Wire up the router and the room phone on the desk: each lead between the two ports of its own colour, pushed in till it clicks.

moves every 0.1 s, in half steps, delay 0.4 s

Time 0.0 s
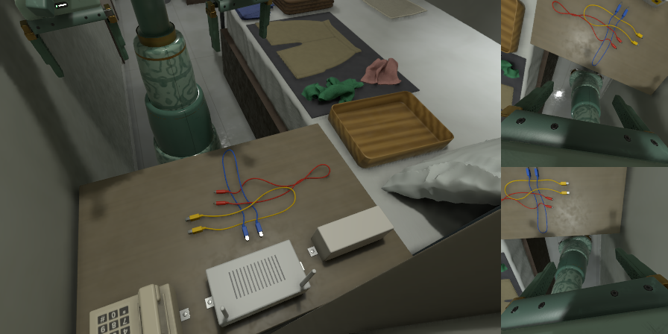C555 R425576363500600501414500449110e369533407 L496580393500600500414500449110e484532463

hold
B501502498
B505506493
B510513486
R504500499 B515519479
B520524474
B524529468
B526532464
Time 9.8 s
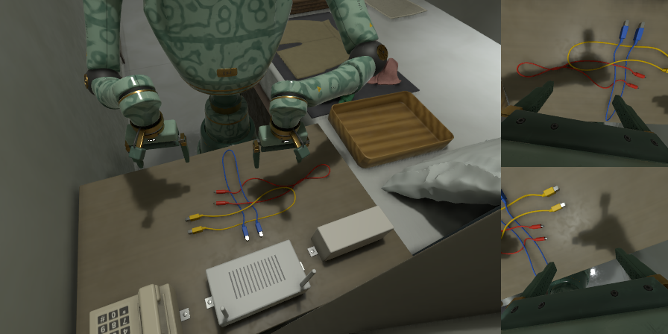C555 R446641351500600500402500482110e400614400 L522644354500600500402500482110e578594401

Re475500465 Le509514484
Re480500469 Le506512485
Re483500472 Le506510485
Re487500475 L500502500e506508485
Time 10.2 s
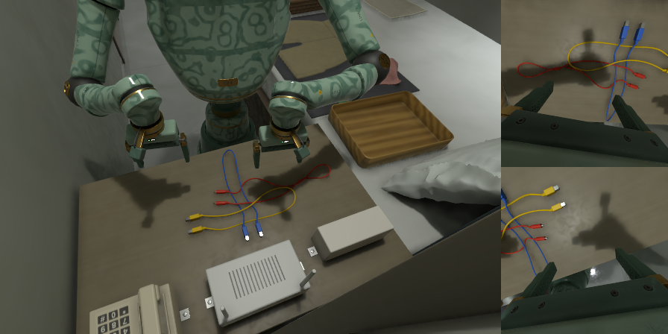C555 R446641351500600500402500482110e391614390 L523644354500600500402500482110e580598397

Re490500478 Le506508487
Re491500483 Le505508491
R499502502e494502486 Le504506493
Re495502490
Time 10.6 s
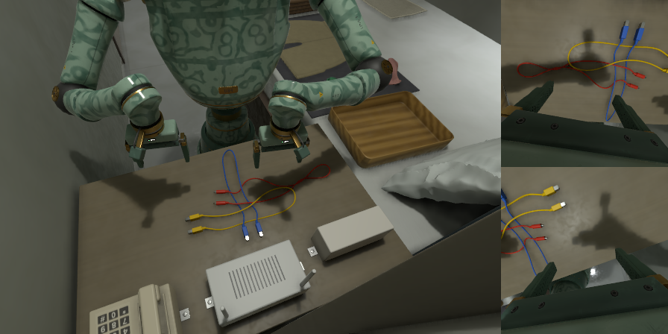C555 R445641351500600500402500482110e386614383 L523644354500600500402500482110e582600394

hold
hold
L501500502
hold
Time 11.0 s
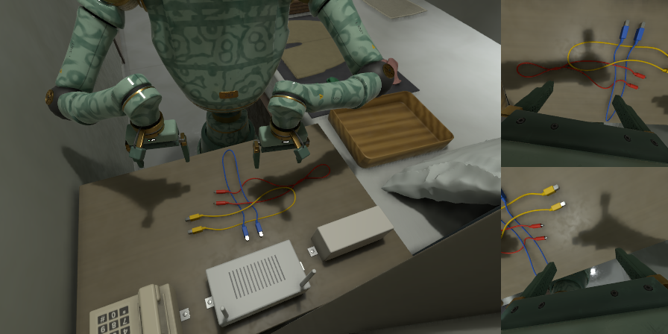C555 R446641352500600500402500482110e384614379 L522645354500600500402500482110e583602392

hold
R512498487496480486500e507524517 L484516462490496497460
R526496476490460472460e519544535 L471528422483494495460
R528498471487452467460e521546542 L465532408479492494460
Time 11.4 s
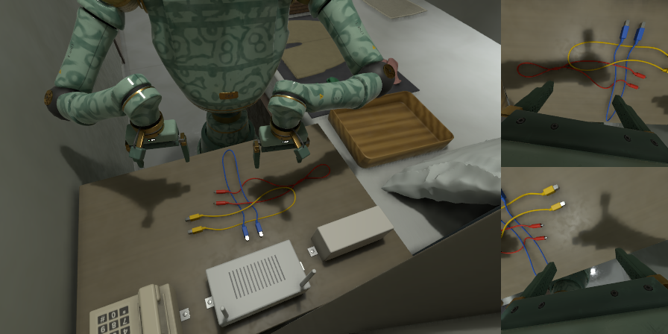C555 R445641352500600500402500482110e384614378 L523644354500600500402500482110e583602391

R527496473487452467460e520536537 L463532408476492495460
R526494474486452469460e516528530 L464534410475492494500
R528494475484454468500e526528526 L469540416475492494500
R529494473485454466500e541532525 L475554430474492496500
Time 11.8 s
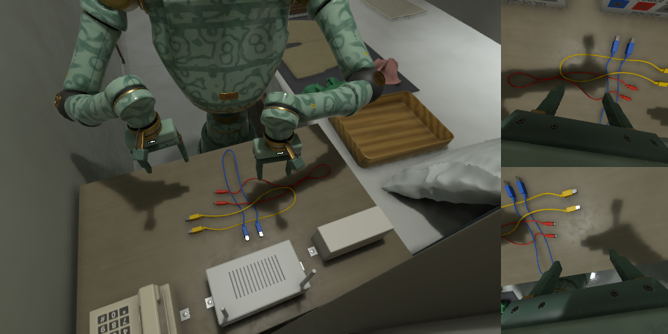C555 R449641348514599497408512464074e386619382 L519649344503600493402501479055e578605389

R528494475487452467500e549530519 L482564449476492497500
R527494479486452469500e548524508 L492544472484496497500
R527492479484454468500e544516499 L497514491
R525492478484454468500e541508489
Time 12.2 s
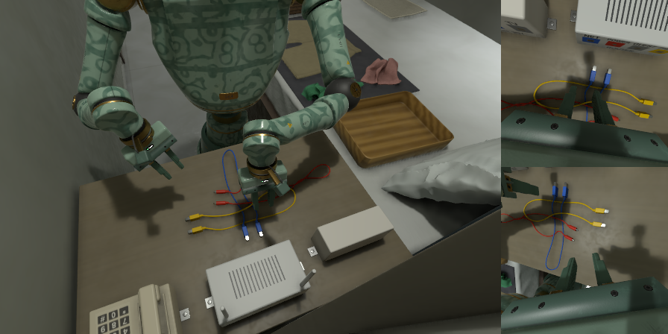C555 R455640342539592498432528433030e390625389 L512657325508597476404501472030e563610385

R525492480486452469500e539502480
R525492480487452467500e535496473
R525490480487454467500
R522490482486454469500e514478460
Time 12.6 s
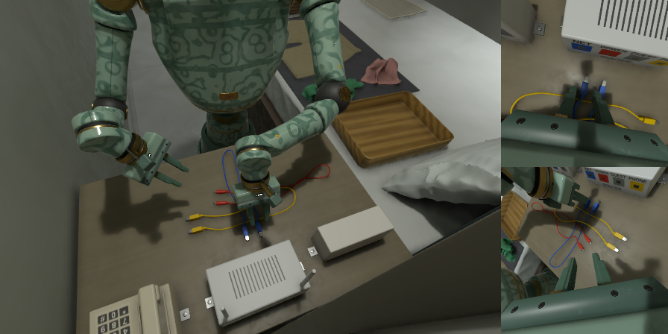C555 R460639338558581506463533413030e400630390 L510665320511594468405501470030e558612386

R520490481486454469500e509472455
R518492480487454467500e507466450
R520492481487454467500e508460446
R518492482486454469500e510450440
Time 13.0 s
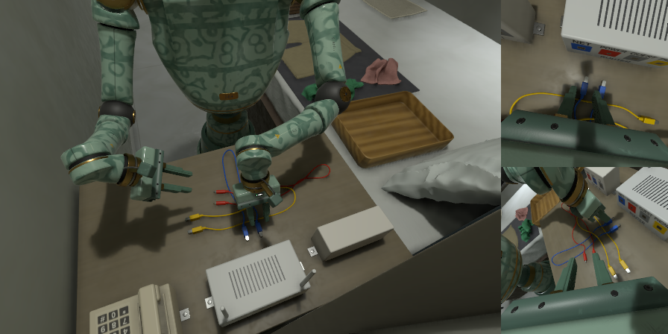C555 R466637333572566523505528404030e408629385 L510665320510594468405500470030e558613386

R515492484486458471500e515448442
R508494488491476481500
R503498497
hold
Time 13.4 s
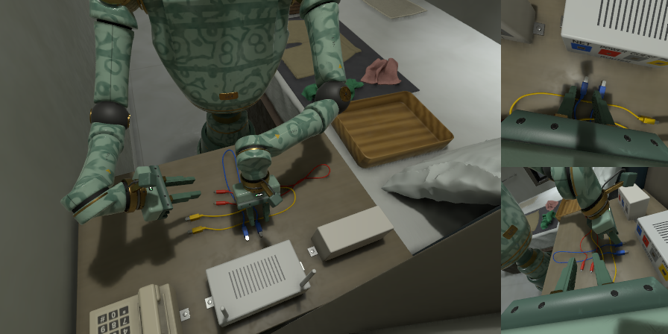C555 R471635328574548547548510413030e410622373 L510665320510594468405500470030e558613386

R499500502
L500502500
L500520500
L499536502498502499500
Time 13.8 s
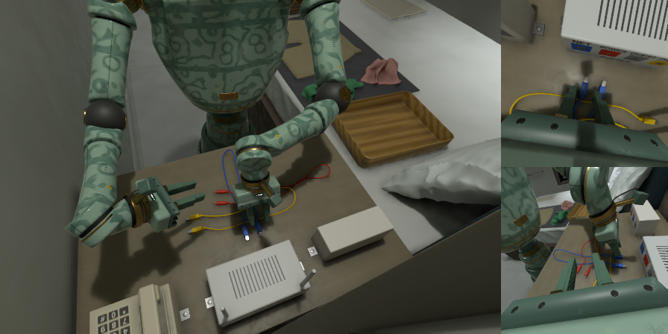C555 R473634326571542556562500421030e412614365 L510665320510594468405500470030e558613386

L499540502
L499536502
L499524502
L500512500
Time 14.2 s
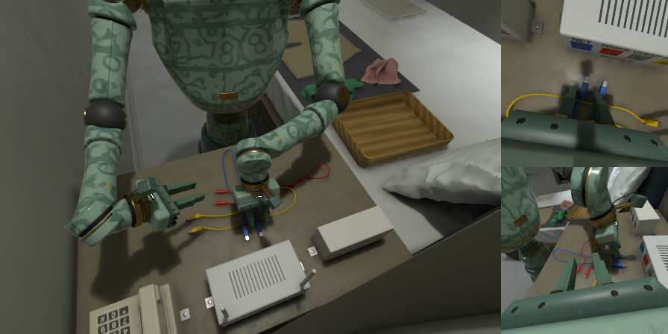C555 R473634326571542556562500421030e412615365 L510668320510594468405500470030e557613386

hold
L499500502
L499500502499500502470
hold
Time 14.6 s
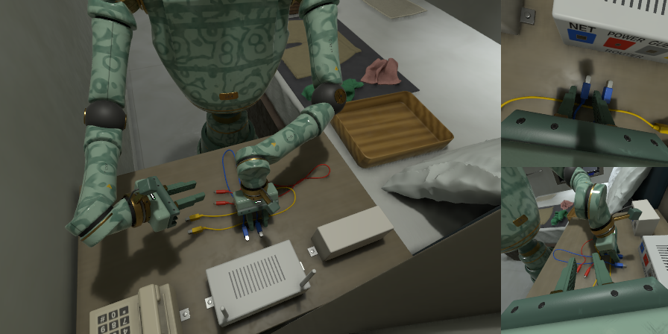C555 R473634326571543556562500421030e412615365 L510675320510594467404500471030e556615388

hold
L500498500
hold
hold
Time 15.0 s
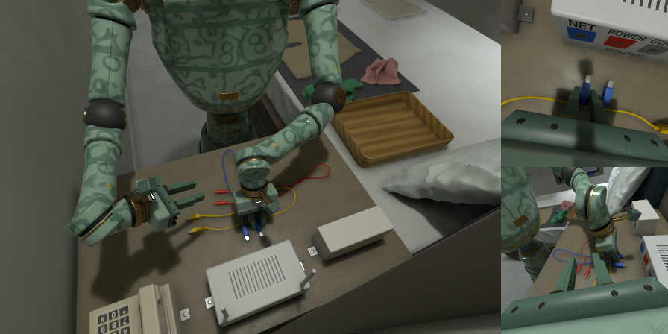C555 R473634327571543556562500421030e412615365 L510675320510594467404500471012e556615388

hold
L499462502496512501500
L496426507491526503500e548484500
L495428517486540504500e564484509
L491450529482550505500e568490523
L489462538479556506500
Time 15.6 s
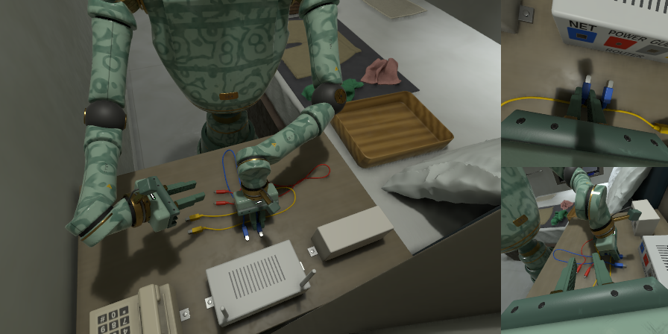C555 R473634326571542556562500421030e412615365 L510674320509594467404499472012e556615388

L488474548479558506500
L486484552479556508500
R505504506 L488488555479556508500
R532524526 L487490557479556506500
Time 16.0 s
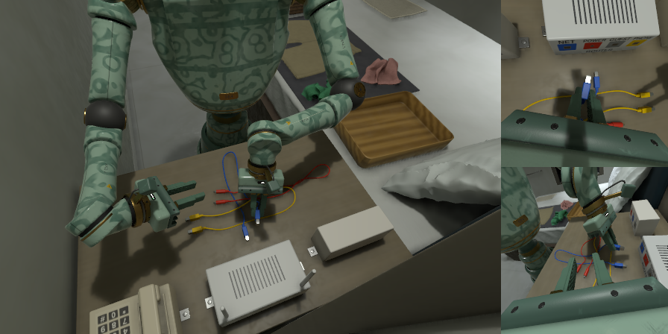C555 R473634326571542556562500421030e412615365 L508660324493589455400494504012e568613390

R562546550 L487492559481556507500
R576554560 L489494559481556509500
R571552555 L490494555481552507500
R542530533 L492494533488532505500
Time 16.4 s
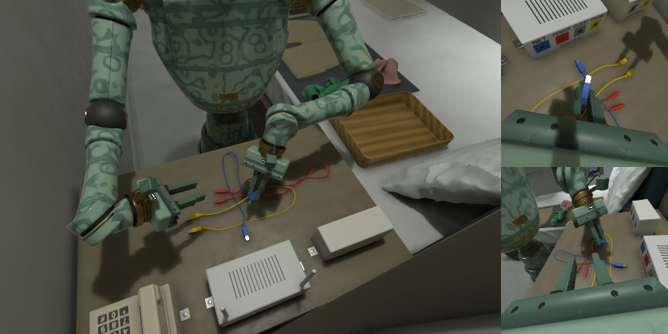C555 R474635327571543556562500421030e413615366 L505657335468580449412494547012e583611400

R513510512 L497498511
hold
hold
R518510510
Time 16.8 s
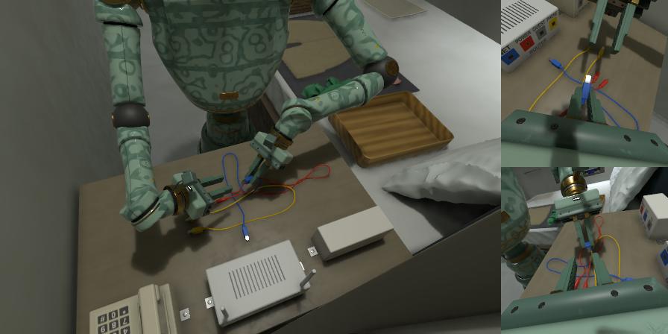C555 R489646339571542556562500421030e422624375 L503656347446571456436499577012e594607408

R536520519e535510515
R537522522e536512519
R529518521
R520512516
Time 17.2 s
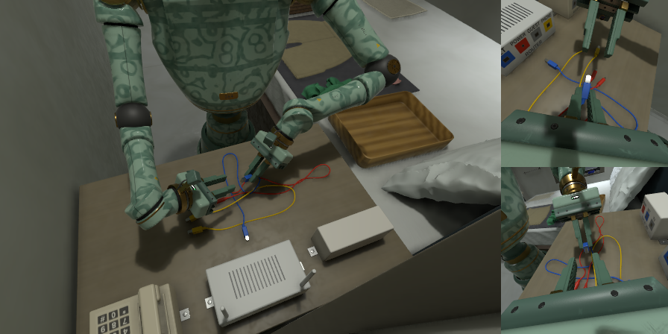C555 R490647340571542556562500421030e423625376 L503655348444570456438499578012e595607408

R513506512
hold
hold
hold
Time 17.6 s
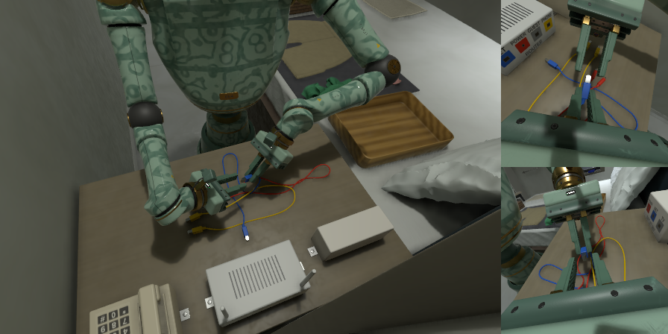C555 R497651344571542556562500421030e429628380 L503656348444571456438499578012e595607408

R500500500500500500470
hold
R500498500
hold
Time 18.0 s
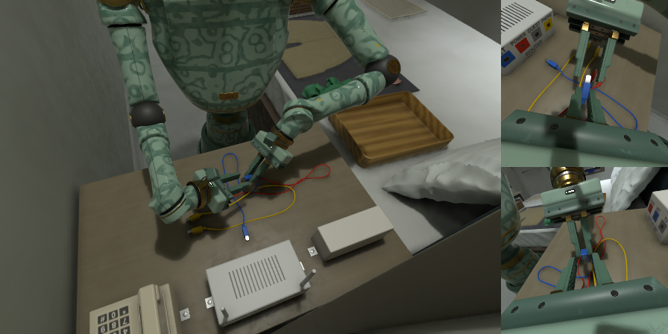C555 R499652346571542556562500421030e430628381 L503656348444571456438499578012e595607408

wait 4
R498498501
hold
hold
R499498502500498500500 L502500501500500500521
hold
L500500500
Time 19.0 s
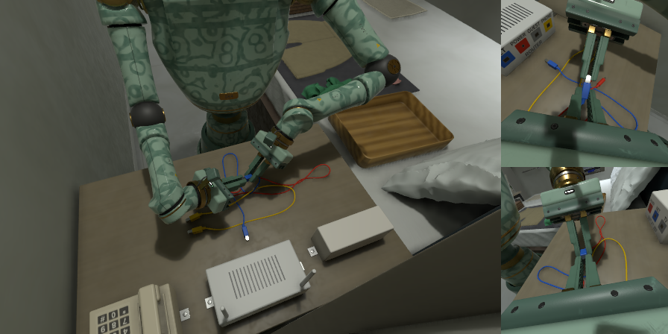C555 R499652346571543556562500421006e430628381 L503655348444570456438499578012e595607408

hold
R500500500505504504500
R500500500530520524500 L498500499
R499498502560534545500
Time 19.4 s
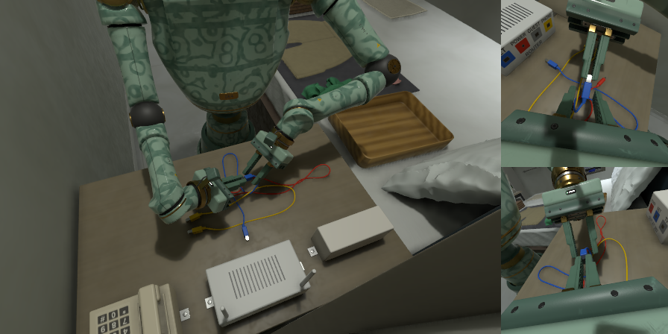C555 R499652346571543556562500422006e430628381 L503656348444570456438499578033e595607408

R499498502571542555500 L496500499
R500500500573544555500e480494490 L496502499
R500498500575544556500
R500498500575544556500 L498502499
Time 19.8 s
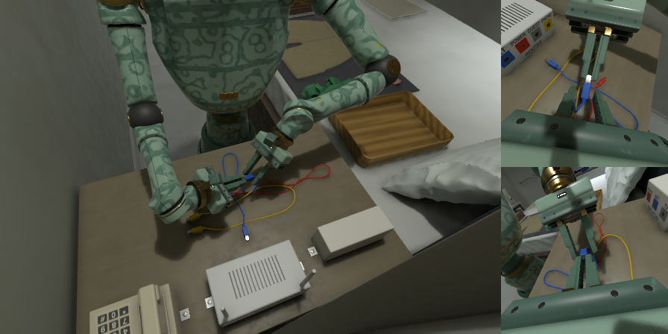C555 R499652346571543556556513418006e429628381 L503656348444570456438499578033e595607408

R498498499575544558500 L498502499
R499498502570540552500e483494489 L498502499
R499498502543524532500
R499500502514508510500
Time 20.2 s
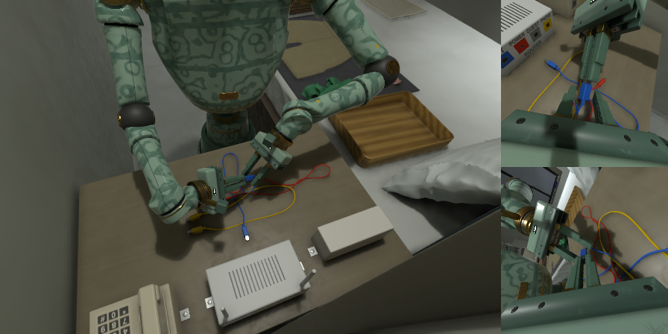C555 R499652346571542556505577436006e424626378 L502656347444570456438499578033e594607408

hold
hold
L500500500500500500467
hold
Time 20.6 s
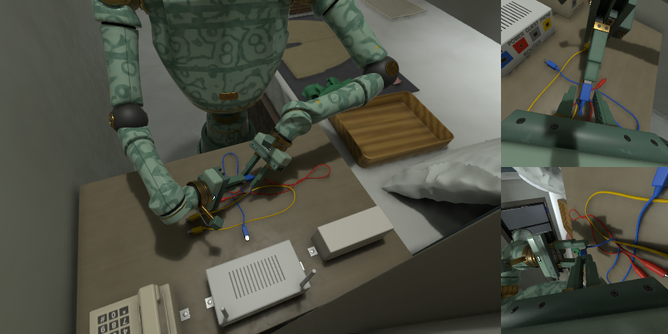C555 R499652346571542557468591473006e420625375 L502657347444570456438499578033e594607407

hold
hold
hold
hold
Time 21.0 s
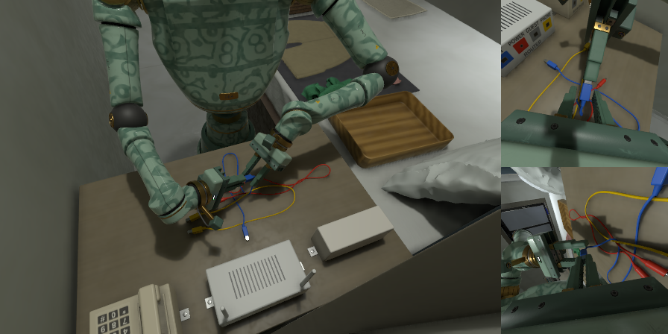C555 R499652346571542556467591474006e420625376 L502657347444570456438499578030e594607407

R500498500500500500524
hold
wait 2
R486492490
R464478473
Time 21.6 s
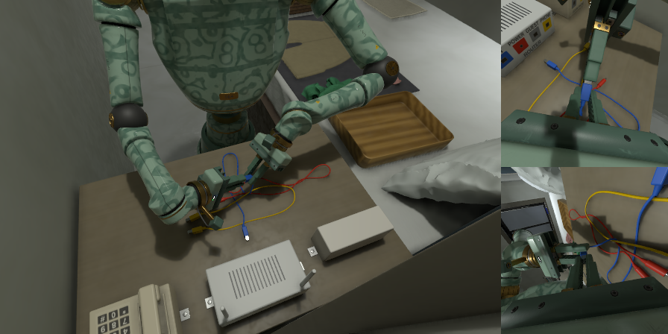C555 R499652346571542557467591474021e420625375 L502657347444570456438499579015e594607407

R442466456 L507500490505488497500
R427456445 L520502466512466495500e484508489
R438462454 L528502450516450494500e474512482
R471482479 L530502448518446495500
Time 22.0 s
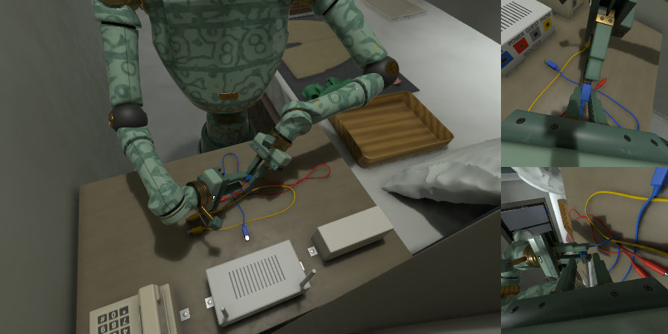C555 R497651345571542557467591474030e419624375 L502657347444570456438499578015e594607407

R495496496 L534504450519446493500
L533506451519446493500
L531508451519446493500
L529512452519446493500
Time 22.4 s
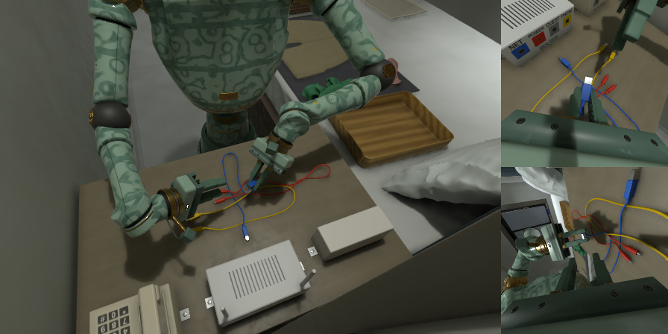C555 R484643334571542557467591474030e412617368 L506657341456575451422495563015e591609405

L528518454518446495500
L529522459518446495500
L528526461519446493500
L525530464519446493500
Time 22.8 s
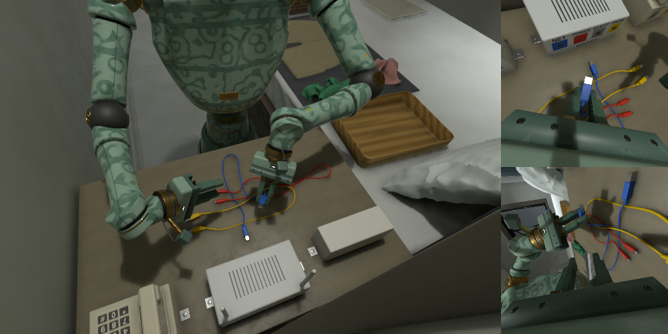C555 R484643334571542557467591474030e412617368 L513659329480584450404493525015e582612399

L516526475514458496500
L507512492505482497500
hold
hold
